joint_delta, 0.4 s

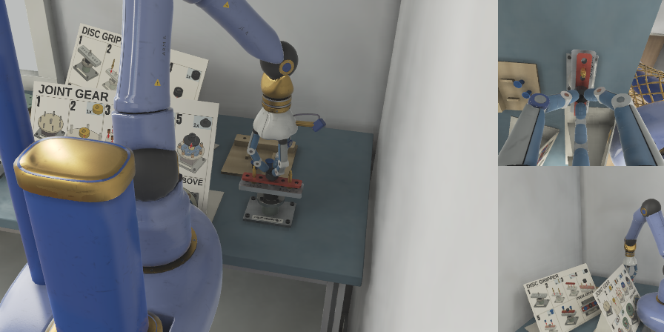R joints -21 19 -59 130 25 42 151, 342 -172 129, 0 0 -100, -90 43 0, 13, tips 0 -13 144, 13 7 145, -15 8 146. Torso joints 575. Base. Camera -718 -334 860, 81 16 -56, 21 -98 2

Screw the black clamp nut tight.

R587463607498430487116514t500491503i506504502m496503501 B500500500
